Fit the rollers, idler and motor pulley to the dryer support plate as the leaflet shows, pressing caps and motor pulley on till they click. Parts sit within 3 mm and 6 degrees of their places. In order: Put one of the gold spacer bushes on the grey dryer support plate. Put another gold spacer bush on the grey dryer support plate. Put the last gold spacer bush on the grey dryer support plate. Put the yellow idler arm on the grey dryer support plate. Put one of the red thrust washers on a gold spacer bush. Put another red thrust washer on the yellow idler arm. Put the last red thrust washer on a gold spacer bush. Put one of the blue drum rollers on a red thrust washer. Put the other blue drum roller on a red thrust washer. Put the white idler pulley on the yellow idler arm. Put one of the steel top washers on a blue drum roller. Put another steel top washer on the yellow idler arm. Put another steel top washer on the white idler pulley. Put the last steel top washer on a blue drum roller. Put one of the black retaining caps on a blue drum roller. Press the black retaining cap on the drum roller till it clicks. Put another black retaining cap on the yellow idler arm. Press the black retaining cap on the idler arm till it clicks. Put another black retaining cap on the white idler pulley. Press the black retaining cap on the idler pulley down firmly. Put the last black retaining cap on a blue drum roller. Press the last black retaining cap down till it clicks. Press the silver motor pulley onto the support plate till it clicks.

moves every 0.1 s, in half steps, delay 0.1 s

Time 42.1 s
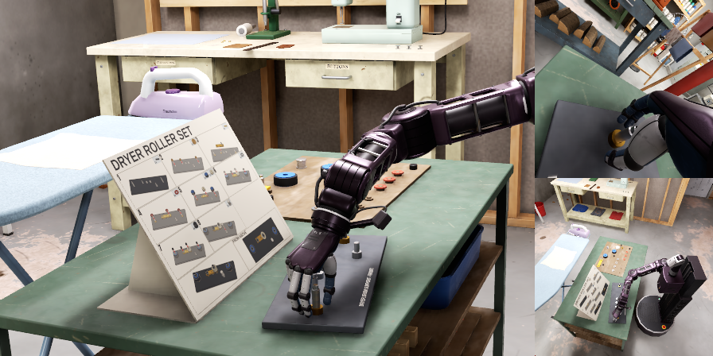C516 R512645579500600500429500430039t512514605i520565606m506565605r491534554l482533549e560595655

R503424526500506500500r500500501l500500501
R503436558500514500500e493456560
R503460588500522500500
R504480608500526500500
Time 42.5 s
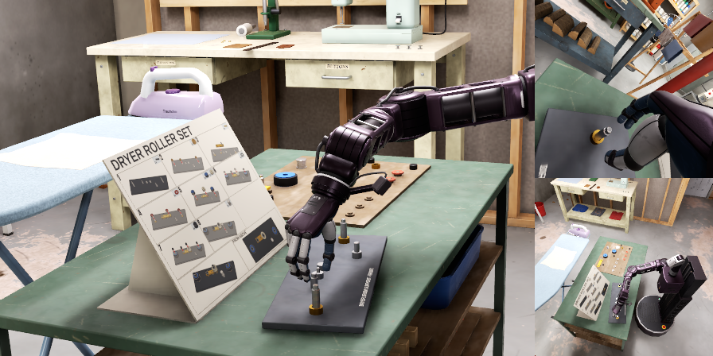C516 R512632585500600500425500433039t512514605i520565606m506565605r491534555l482533550e558588662

R503494614500528498500
R505500616500528498500
R507500615500528498500
R510500613502528500500e529494586
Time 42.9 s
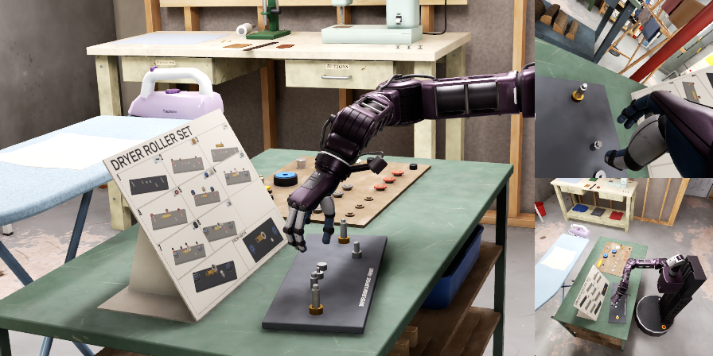C516 R513629609500600500414500449039t512514605i520565606m506565605r491534555l482533550e561586682

R509502615502528500500e537492588
R512502613500528500500
R514500613500528498500
R514500613502528498500
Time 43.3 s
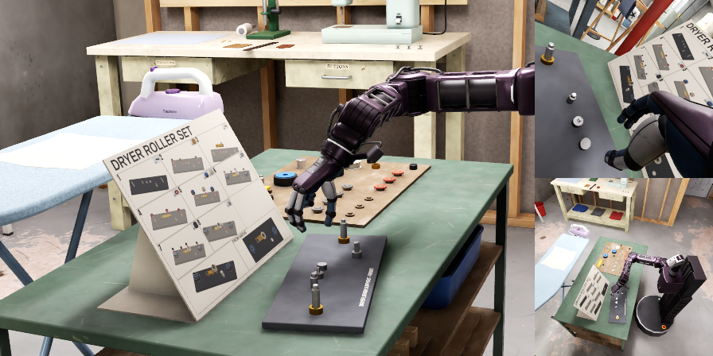C516 R515629633499600499405499468039t512514605i520565606m506565605r491534555l482533550e569586701

R516500613502528498500
R516500609500528500500e554494563
R518500609500528500500e559490561
R520500611500528500500
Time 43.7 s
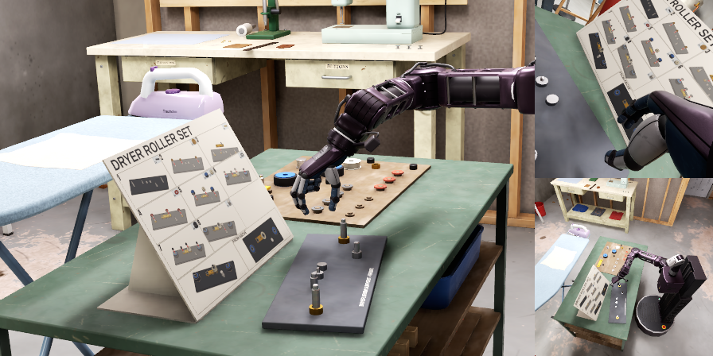C516 R518629657500600500401500488039t512514605i520565606m506565605r491534555l482533550e580586716

R520502611502528498500
R522502611502528498500
R522504609502528500500
R524504608500526500500
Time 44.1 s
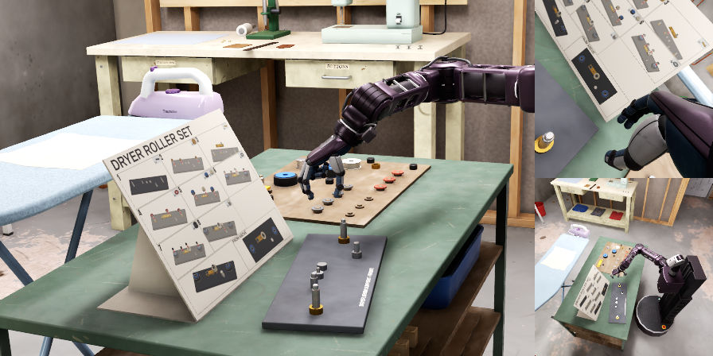C516 R522630680500600500400500508039t512514605i520565606m506565605r491534555l482533550e593585727

R526506608500526500500e566494534
R526506610500528500500e564490530
R526504610502528500500
R528504608502528500500
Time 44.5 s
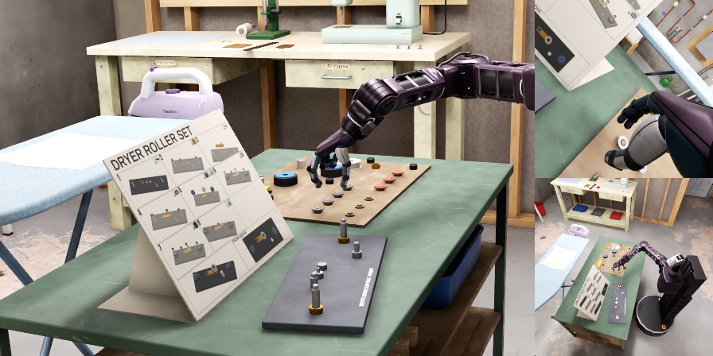C516 R527631704500600499404500527039t512514605i520565606m506565605r491534555l482533550e607584734

R530504608502528500500
R532506608500528500500
R532504606500528500500
R534504608500528500500
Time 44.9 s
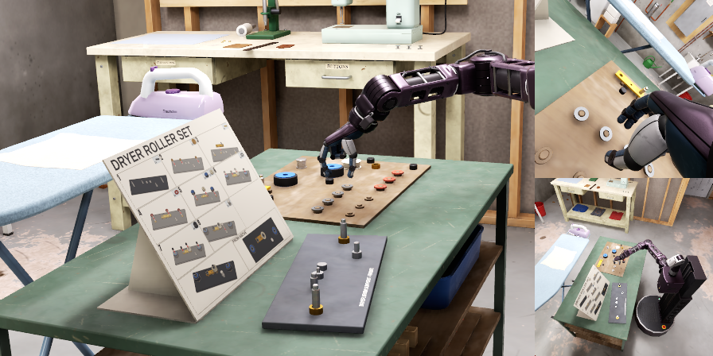C516 R533632727500600500411500546039t512514605i520565606m506565605r491534555l482533550e619584738

R536504606502528500500
R536506606502528500500
R536506604502528500500
R538504604500528500500e520492503
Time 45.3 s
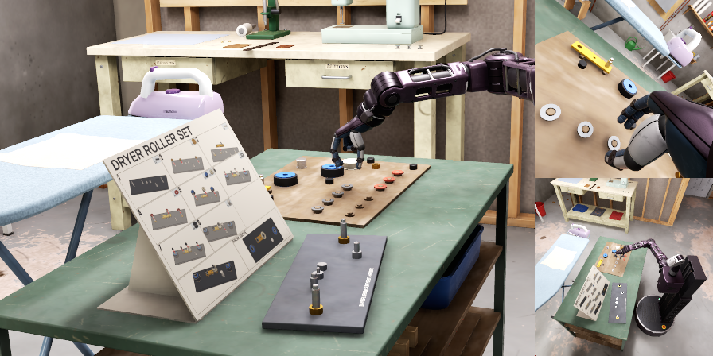C516 R541634750500600500422500563039t512514605i520565606m506565605r491534555l482533550e627584739

R540504604500528500500
R542504607502528500500
R542506605502528498500
R542504603502528500500
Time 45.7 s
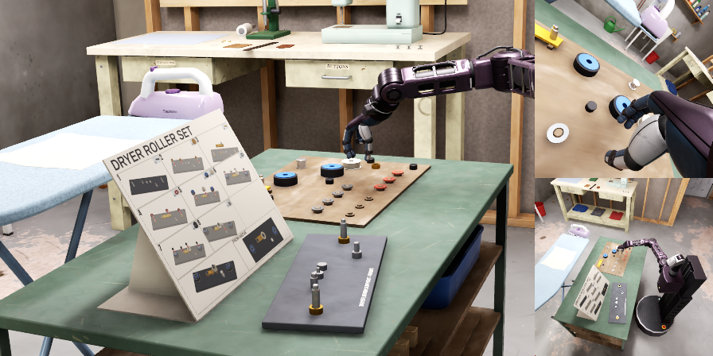C516 R549635772500600499437500577039t512514605i520565606m506565605r491534555l482533550e630583739

R542508599502526500500
R539514588502524500500
R534524574502520500500
R521530547502514500500
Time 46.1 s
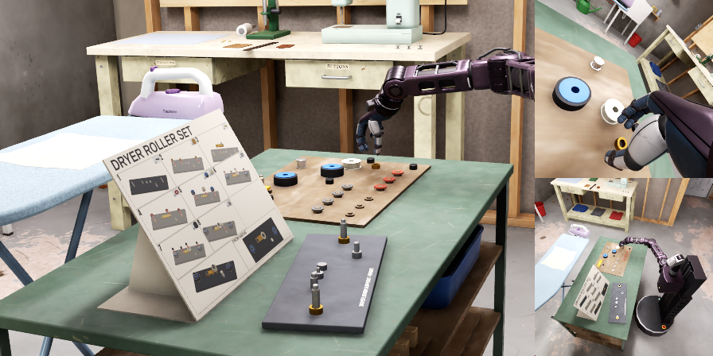C516 R558637793500600499452501588039t512514605i520565606m506565605r491534555l482533550e628584739

R511530525
R504520506
hold
R500500498
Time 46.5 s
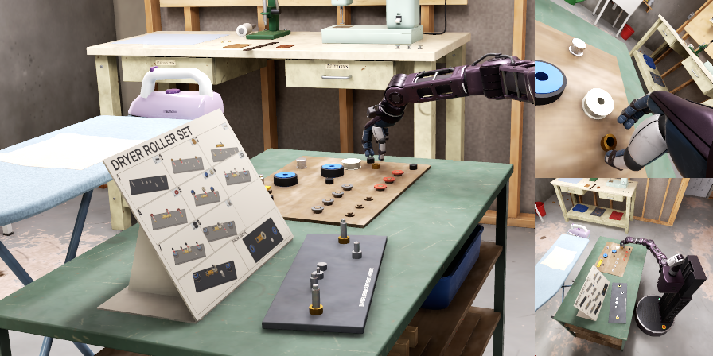C516 R561643800500600500458500591039t512514605i520565606m506565605r491534555l482533550e625587739

R500498498500502500500
hold
hold
R502514496
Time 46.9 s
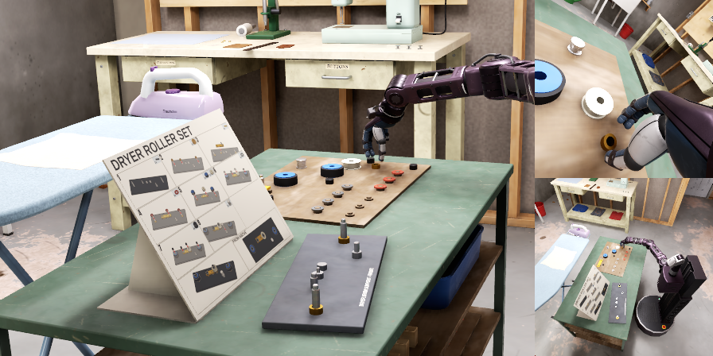C516 R561643800500600500459500591039t512514605i520565606m506565605r491534555l482533550e624587739

R504530498
R502530498
R500520498
hold
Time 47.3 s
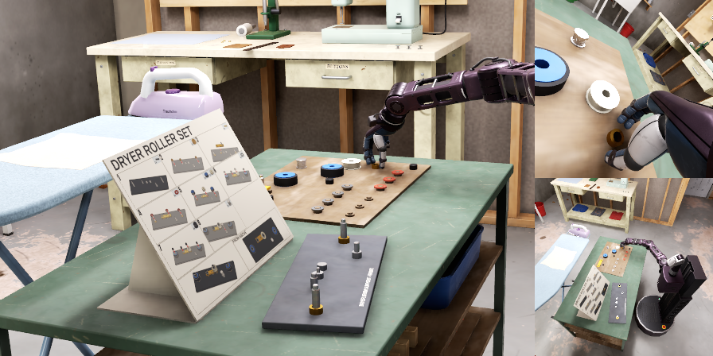C516 R562648800500600500459500591039t512514605i520565606m506565605r491534555l482533550e624588738

hold
R502500496
hold
hold
Rt500505500i500494500m500495500
